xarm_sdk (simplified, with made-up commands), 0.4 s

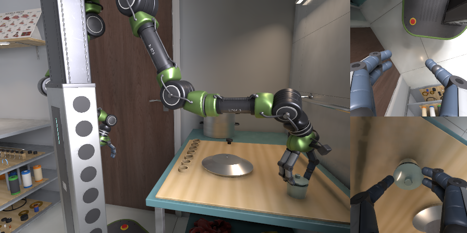R 282 -743 868, -1 1 -100, -88 48 2, 52, tips 0 -37 145, 12 33 146, -12 33 146. L 107 218 712, 15 0 -99, -99 0 -15, 64, tips 0 41 145, 12 -40 146, -12 -40 146. Base. Camera -374 -878 1163, 69 70 -18, 71 -70 -1
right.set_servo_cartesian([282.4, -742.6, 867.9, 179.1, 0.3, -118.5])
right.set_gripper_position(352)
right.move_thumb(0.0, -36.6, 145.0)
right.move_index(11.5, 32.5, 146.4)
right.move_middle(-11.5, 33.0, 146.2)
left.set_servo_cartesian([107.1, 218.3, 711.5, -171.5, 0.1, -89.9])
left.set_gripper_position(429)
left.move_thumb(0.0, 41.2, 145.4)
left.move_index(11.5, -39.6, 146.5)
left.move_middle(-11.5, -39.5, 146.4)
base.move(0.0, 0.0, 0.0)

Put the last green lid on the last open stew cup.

right.set_servo_cartesian([282.4, -742.1, 860.0, 179.2, 0.2, -118.5])
right.set_gripper_position(343)
right.move_thumb(0.0, -37.1, 145.0)
right.move_index(11.5, 33.1, 146.4)
right.move_middle(-11.5, 33.6, 146.3)
left.set_servo_cartesian([107.1, 218.3, 711.4, -171.5, 0.0, -89.9])
left.set_gripper_position(432)
left.move_thumb(0.0, 41.4, 145.4)
left.move_index(11.5, -39.8, 146.3)
left.move_middle(-11.5, -39.7, 146.3)
base.move(0.0, -0.1, 0.0)
